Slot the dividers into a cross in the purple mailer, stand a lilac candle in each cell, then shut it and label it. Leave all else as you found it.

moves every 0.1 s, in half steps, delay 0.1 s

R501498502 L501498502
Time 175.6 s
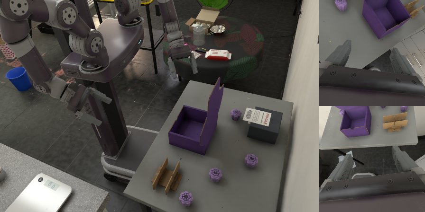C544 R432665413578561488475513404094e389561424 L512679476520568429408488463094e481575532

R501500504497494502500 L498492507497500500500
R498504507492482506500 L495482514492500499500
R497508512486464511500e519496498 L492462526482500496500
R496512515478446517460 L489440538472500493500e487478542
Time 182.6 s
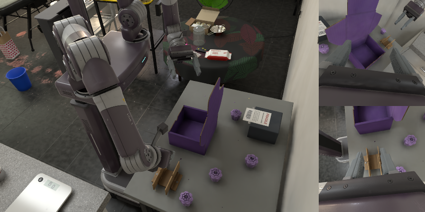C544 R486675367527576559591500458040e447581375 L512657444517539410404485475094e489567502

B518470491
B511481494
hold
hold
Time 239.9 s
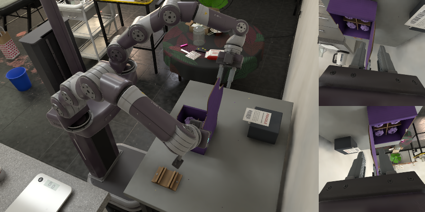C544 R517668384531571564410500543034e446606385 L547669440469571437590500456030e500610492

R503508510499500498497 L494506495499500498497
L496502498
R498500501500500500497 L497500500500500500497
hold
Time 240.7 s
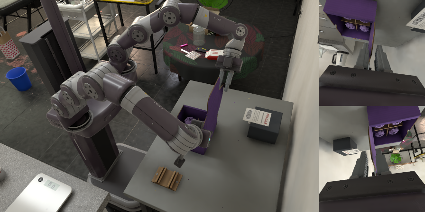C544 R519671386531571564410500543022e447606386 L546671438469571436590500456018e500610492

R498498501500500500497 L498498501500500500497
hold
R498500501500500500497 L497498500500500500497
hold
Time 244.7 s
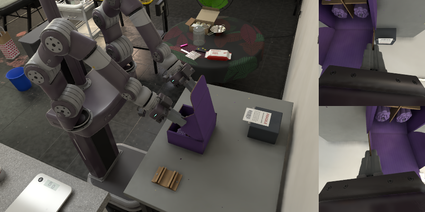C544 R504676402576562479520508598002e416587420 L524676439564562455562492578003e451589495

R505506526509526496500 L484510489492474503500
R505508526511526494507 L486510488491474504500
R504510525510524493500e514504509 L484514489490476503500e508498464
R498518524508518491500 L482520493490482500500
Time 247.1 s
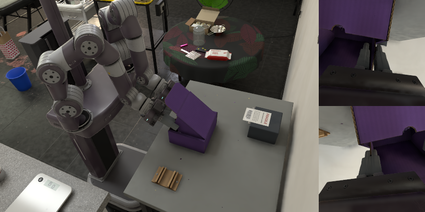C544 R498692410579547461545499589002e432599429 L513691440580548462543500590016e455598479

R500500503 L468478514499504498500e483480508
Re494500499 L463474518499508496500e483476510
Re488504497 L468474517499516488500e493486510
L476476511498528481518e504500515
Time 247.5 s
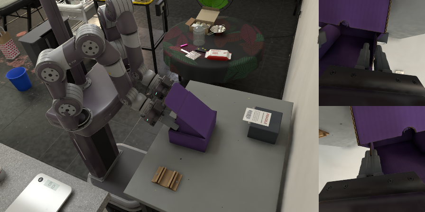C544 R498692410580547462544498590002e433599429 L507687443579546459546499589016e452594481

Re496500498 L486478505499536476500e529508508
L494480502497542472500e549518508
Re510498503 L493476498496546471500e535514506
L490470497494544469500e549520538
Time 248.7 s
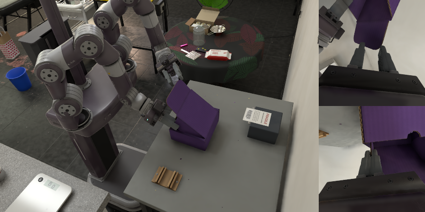C544 R498692410580547462544498590002e432599429 L501656442520505402585450515034e462591503

R499502498498500501507 L529512518505556466500
L532536523503552468500
L527546520501546472500
L518542514502536476500
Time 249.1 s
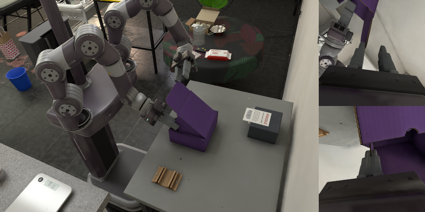C544 R498692410580546461544500590002e432599429 L507660446482509402570431481034e477597505

R499500498 L508528504501522484500
L502514496501512492500
hold
hold
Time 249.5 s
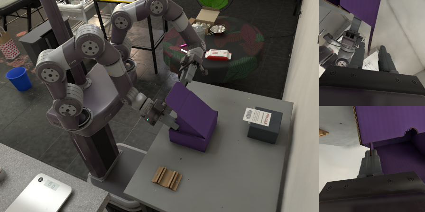C544 R498692411580546461544500590002e432599429 L509666447467512406558425470034e486604504

hold
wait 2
L496498498
hold
L497498500
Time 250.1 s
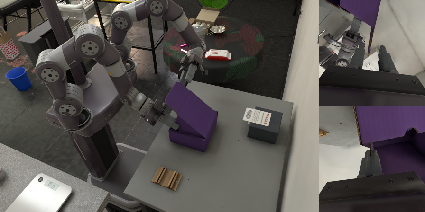C544 R498692411580546461544500590002e432599429 L509666447468512406559425470034e486604504

hold
L497498500
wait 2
L493498500
L490500497497498500497
L487500492
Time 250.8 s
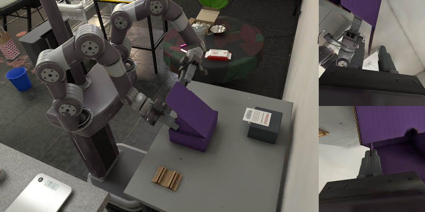C544 R498692411580546461544500590002e432599429 L508665447468512406559425470033e486604504

L486500485500498500497
L487500480
L490500480500500500497
L494500485
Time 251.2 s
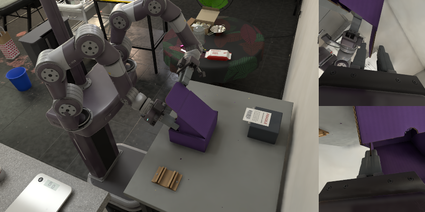C544 R498692410580546461544500590002e432599429 L506666444469511406559424472025e485603503

L496500491500500500497
hold
L496498498500500500497
L497498500
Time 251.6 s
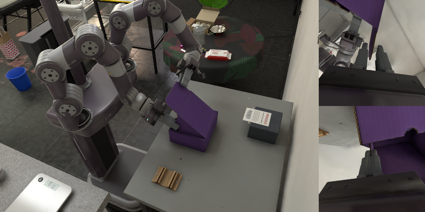C544 R498692410580546461544500590002e432599429 L505666442469511406559425472019e485603502

L497500500500500500497
hold
L499498498500500500497
hold
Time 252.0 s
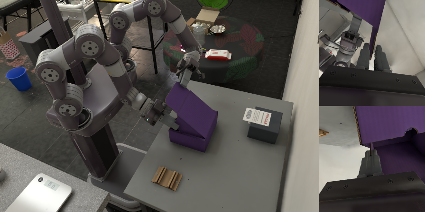C544 R498692410580546461544500590002e432599429 L505666442469511406559425472013e485604502

L497498500500500500497
hold
L497498500500500500497
hold
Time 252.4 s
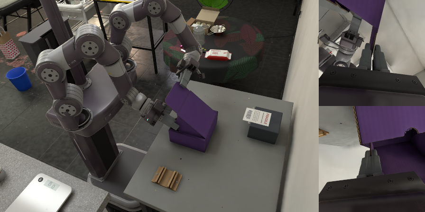C544 R498692410580546461544500590002e432599429 L505666442469511406559425472004e485603502

L499498498502500499497
hold
Le510496497
L498500501500500500500
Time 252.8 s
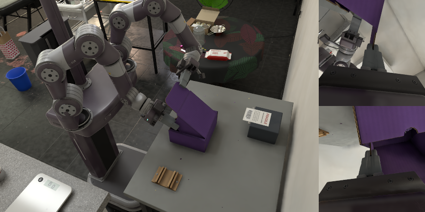C544 R498692410580547461544500590002e432599429 L505666442469511406559425471001e485603502

hold
L497500500500500500507
hold
hold
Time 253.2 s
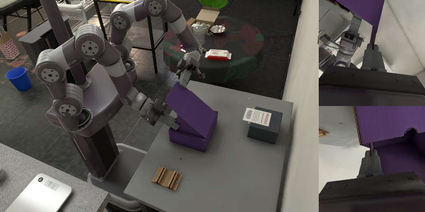C544 R498692411580546461544500590002e432599429 L505666442469511406559425472002e486603502

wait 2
R499500498503502500514
hold
R499498498502500499500
hold
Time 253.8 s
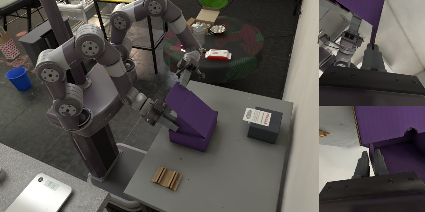C544 R498692410579547461545499589016e433599429 L505666442469511406559425472002e486603502

hold
hold
R494496502 L497498500500500497500
R486492505 L497500500497500492500
R477484510 L496504501494500485500
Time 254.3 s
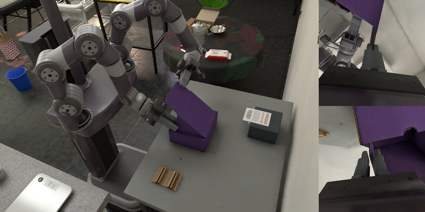C544 R497691411580547461544499590016e432599429 L505666442469511406558424472002e485603502

R465478514500498503500 L493508500489500476500
R459470508499494508500 L491510502486500468500
R458464494496486515500 L491512502482498463500
R461460474492478526540 L493514500482498459500
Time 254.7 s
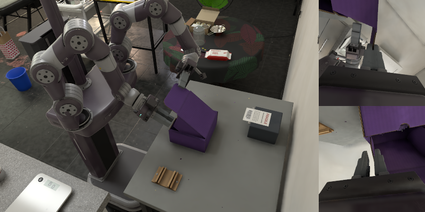C544 R490686413579550464541501591016e425594429 L504668443471508405542412480002e486605502

R465456456489472536540 L494516502480500457500
R470456450486466541540 L494516502480500457500
R474456452482460543522 L496516501480500457500
R479460466482456543500 L497516500479500456500
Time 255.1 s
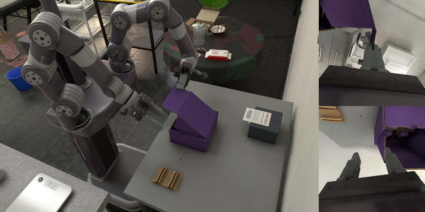C544 R484678404571566476517517597070e406583422 L503672443473503404513401493002e487609503

R491468484482452543500e477488500 L497516500479500456500e518522497
R508476507484448542500 L499514498480500457500
R519484526486446541500 L502514499479500458500
R535486546487444540500 L502516499479500458500
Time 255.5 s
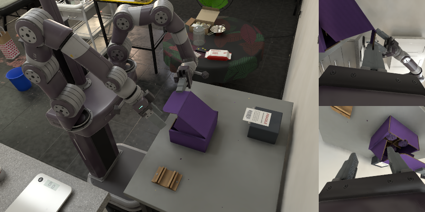C544 R484672404554584491474527593071e400579421 L503675443472497404482402508002e491614502

R546490561487442540500 L502516499480500457500
R553494568485442536500 L503514498480500457500
R560496570482442533500 L505512496479500456500
R558502564480448527500 L503512498480500460500
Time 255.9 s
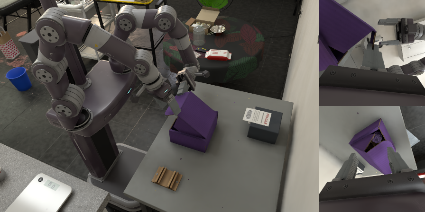C544 R494670416530595499431522569071e414580421 L504679443470491405453415523002e493621501

R550512553481458522500 L503510498484500465500
R536522535487472512500 L502506499487500472500
R522530516494486505500 L499504498491500482500
R509528506497494500500 L499502498496500491500
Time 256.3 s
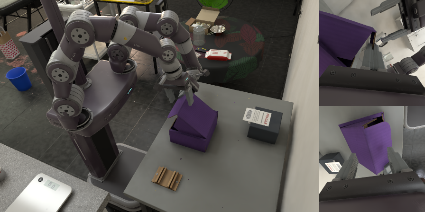C544 R504673426517598493413518545071e431585425 L505681442468487406435431532002e495626500

R503520500 L499500498499500496500
R499512498 L497498500
R499504498
R499498498500500500500
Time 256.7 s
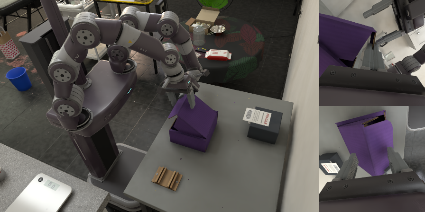C544 R505678426517598493412518544071e434587425 L506681442468487406433433532002e496627500

hold
R497498500
hold
hold
R496498501
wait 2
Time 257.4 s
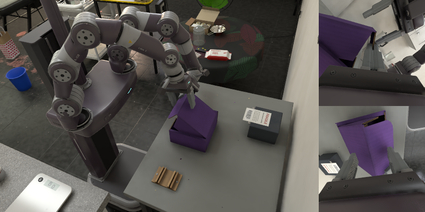C544 R505677426517598493412518544071e434587425 L506681442468487406433433532002e496627500

hold
R497502500500500500497
R496504501501498502500 L497498500499500498511
R495508504502496503500
R494512505501496504497 L496498501
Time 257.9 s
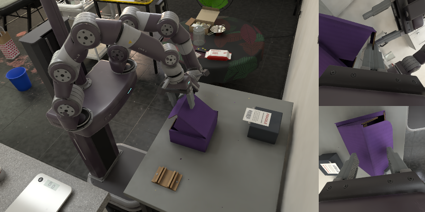C544 R504678427516598493412518543068e435588425 L506681442468487406433433532010e496627500

R494512505501496504500 L496500501502500499500
R495508504 L495500504
R497504502501498502500 L498502514
L502502523
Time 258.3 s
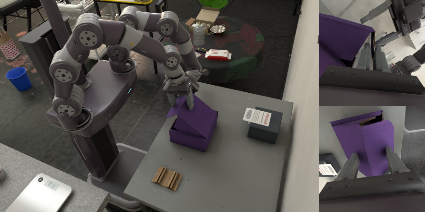C544 R504680428514599494410515541065e436589426 L505681442468487406433433532013e495627501

L512502533502500499500
L522504536506502498497
L540504517515502496500
L556504491526504495497
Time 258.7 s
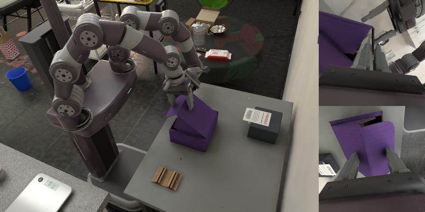C544 R504681428513599494410514540065e437589426 L508682449467489406433433531011e496627505

L572506469535506494500
L586512455541506492497
L596522455543506490500
L598534461543504490500
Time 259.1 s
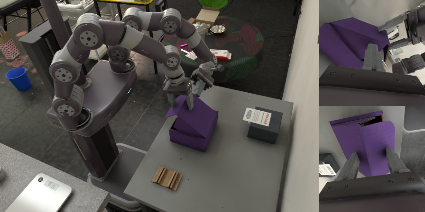C544 R504681428513599494410514541065e437589426 L523684444463513408431430518000e500625502

L592542463543504490500
L580546460543504490500
L554546445544504489500
L525544426547504490500
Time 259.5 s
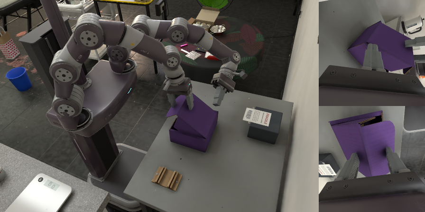C544 R504681428513599494410514541065e437589426 L543693437460543419427431500000e507634495

L495540414546504491500
R498500497500500500497 L473544410543504490500
R500502497499500496500 L459546418532504493500
R500502497496500491497 L460524443518502494500
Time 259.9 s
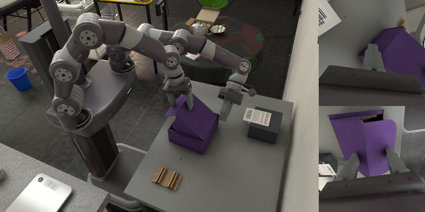C544 R503681428513599494410514541063e437589426 L544702421461569439423439481000e507640480

R498504501494500485500 L461512472508500497500
R500506500490500480497 L468504491503500498500
R503506498488500474500 L477504502
R506508498487500470497 L485502504
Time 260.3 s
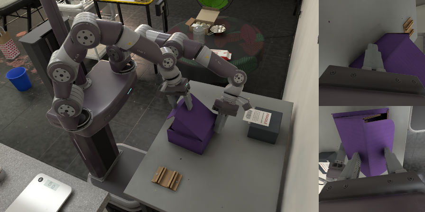C544 R504682427522597490412525540057e433588427 L538705412462575446421443477000e503637473

R504508499487500470500
R504506499487500472497
R503504498488500474500
R502502499490500477497
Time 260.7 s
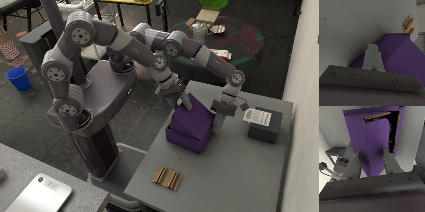C544 R505684427542589481419546537052e429587428 L536706413462575446421443477000e502635473

R502500499491500482500
R502500499495500486497
hold
R500500500499500498497
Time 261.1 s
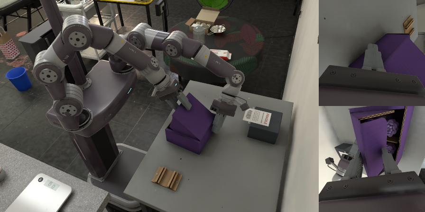C544 R506684427554581476426559533046e425591429 L536706413462575446421443477000e502635473

L496500501
hold
hold
hold
